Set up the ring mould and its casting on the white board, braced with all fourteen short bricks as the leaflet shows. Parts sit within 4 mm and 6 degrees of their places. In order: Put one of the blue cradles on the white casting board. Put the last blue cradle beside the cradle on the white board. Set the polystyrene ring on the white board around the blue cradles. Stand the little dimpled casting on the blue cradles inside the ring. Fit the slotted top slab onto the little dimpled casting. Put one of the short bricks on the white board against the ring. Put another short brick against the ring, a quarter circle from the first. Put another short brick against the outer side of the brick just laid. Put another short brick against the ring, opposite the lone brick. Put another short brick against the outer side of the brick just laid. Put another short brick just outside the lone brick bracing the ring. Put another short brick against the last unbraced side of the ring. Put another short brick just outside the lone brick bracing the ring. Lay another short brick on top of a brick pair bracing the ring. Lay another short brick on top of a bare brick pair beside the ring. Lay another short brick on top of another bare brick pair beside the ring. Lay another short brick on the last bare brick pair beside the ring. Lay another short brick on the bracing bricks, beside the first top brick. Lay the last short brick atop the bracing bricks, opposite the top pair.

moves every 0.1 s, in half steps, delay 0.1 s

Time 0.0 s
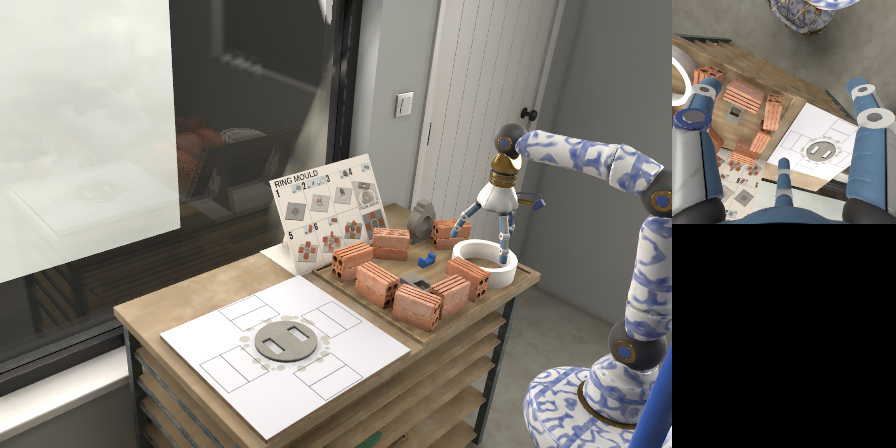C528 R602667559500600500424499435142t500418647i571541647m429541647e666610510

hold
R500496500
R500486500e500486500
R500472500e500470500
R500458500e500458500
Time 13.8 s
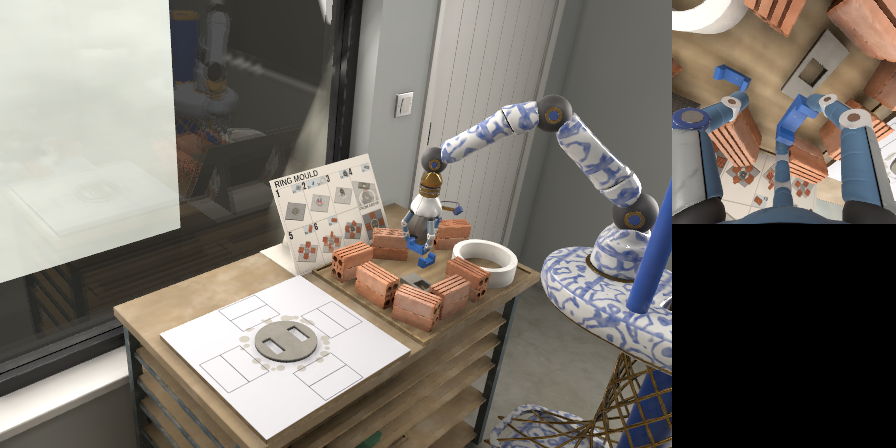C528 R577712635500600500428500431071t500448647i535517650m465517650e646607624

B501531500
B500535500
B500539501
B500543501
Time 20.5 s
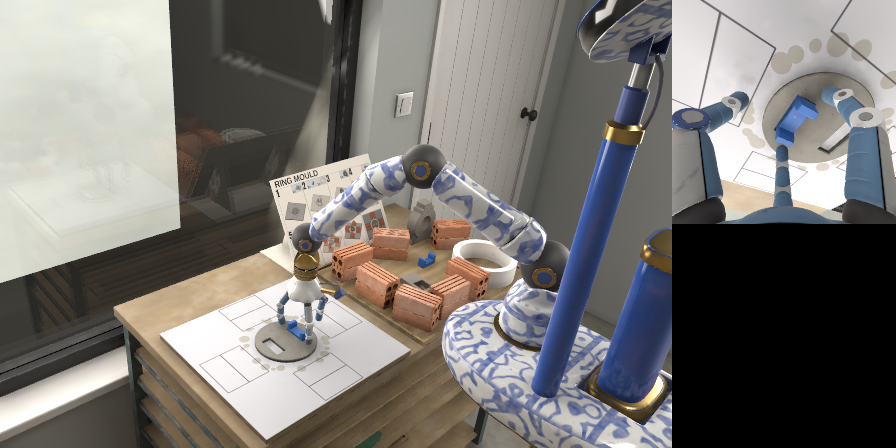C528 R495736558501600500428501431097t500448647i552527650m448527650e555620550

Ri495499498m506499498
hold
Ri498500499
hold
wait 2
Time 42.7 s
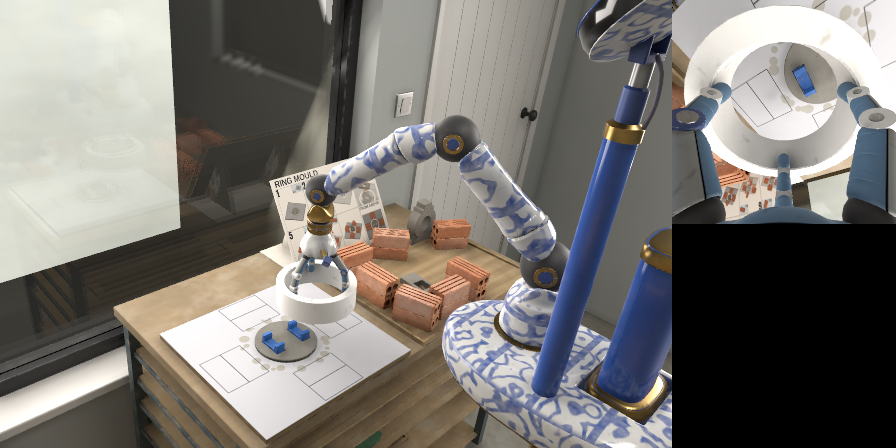C528 R499706558501600500404501528129t500428647i563537648m437536648e567602542

R436562456
R471590479
R493584495
R500560502
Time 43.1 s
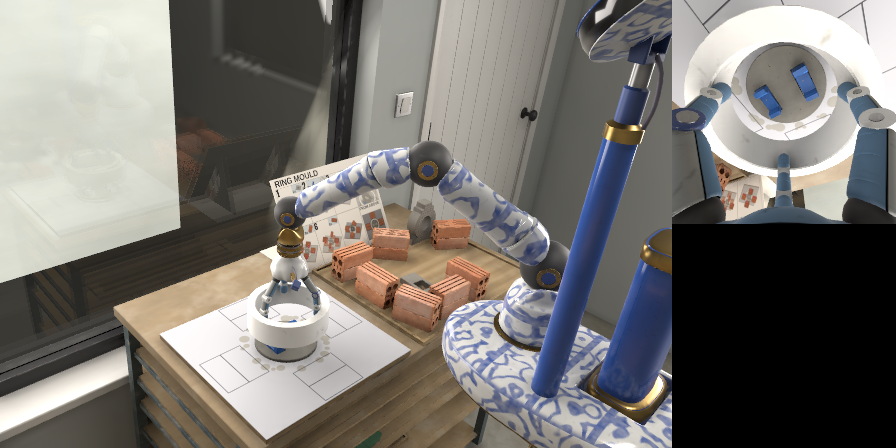C528 R485718548502600500404502528129t500428647i563537648m437536648e555615538

R502530502
R502510502
hold
hold
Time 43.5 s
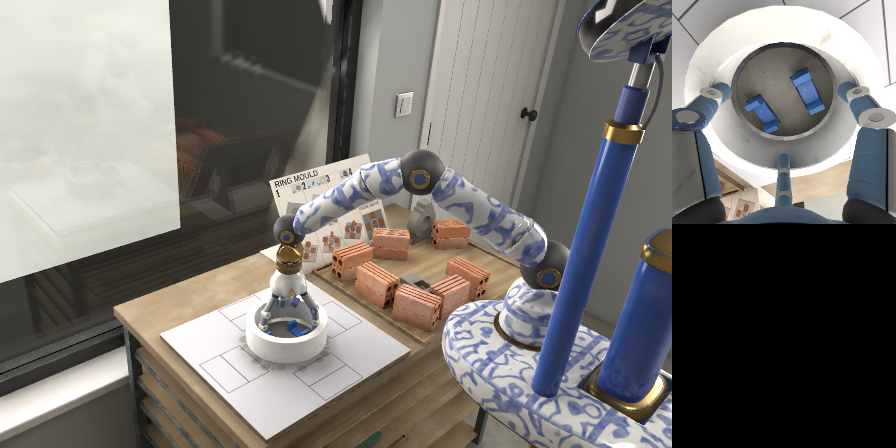C528 R485726548501600500404501528129t500428647i563537648m437536648e552619539

hold
R501508504500498502500
R501516506
R501518504500500502500
R500514500
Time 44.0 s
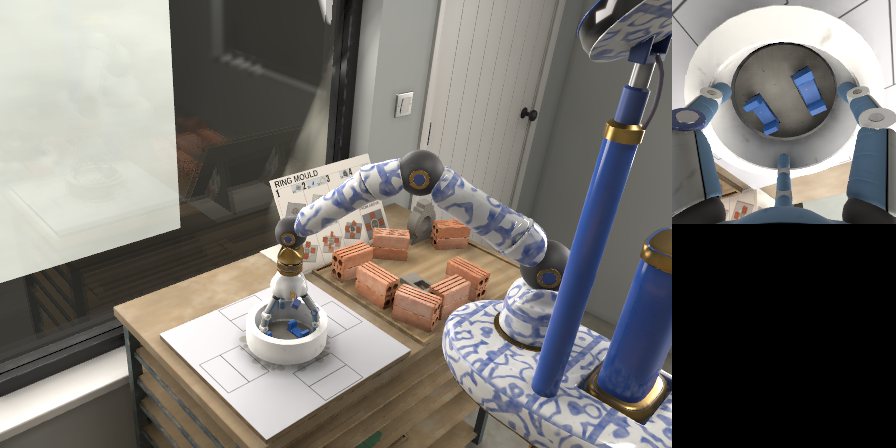C528 R485728548500600500404500527129t500428647i563537648m437536648e552620539

R500512500
R500510500
R500506500
R500502500
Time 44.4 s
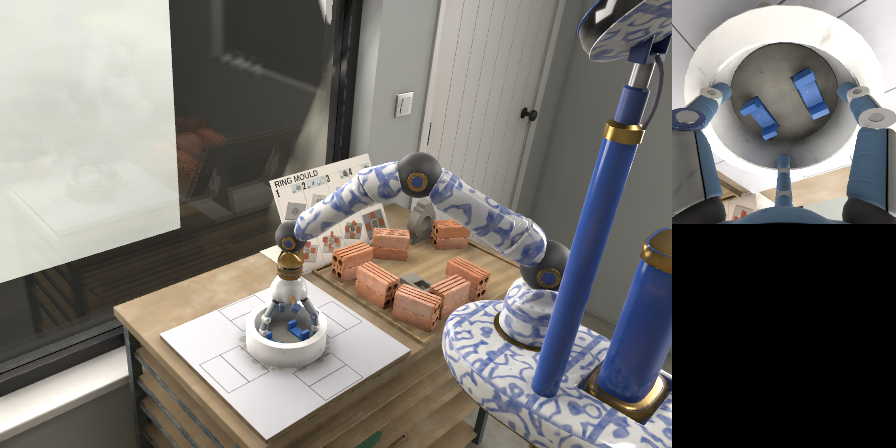C528 R485731548499600500404499527129t500428647i563537648m437536648e551621539

hold
R500502500
hold
hold
Rt500507500i495497500m506497500
hold
Rt500507500
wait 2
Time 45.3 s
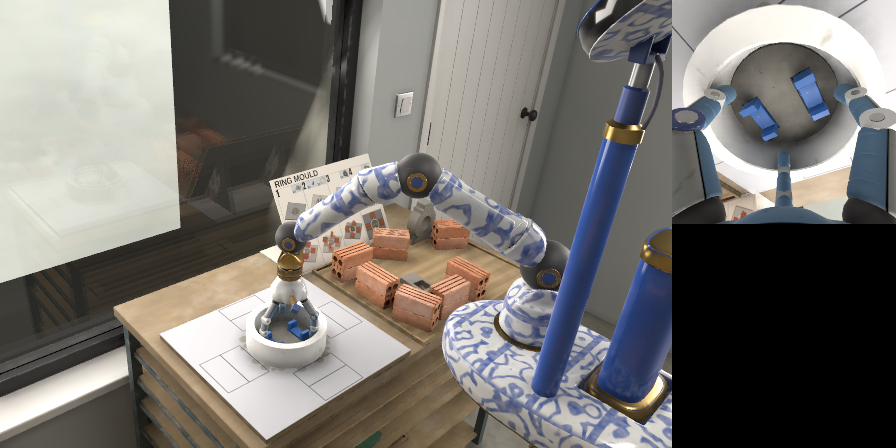C528 R485731548499600500404499527118t500434647i559534648m441534648e551621539

hold
hold
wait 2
R500482502t500503500i498499499m502499499
R504462507t500509500i493496499m507496499
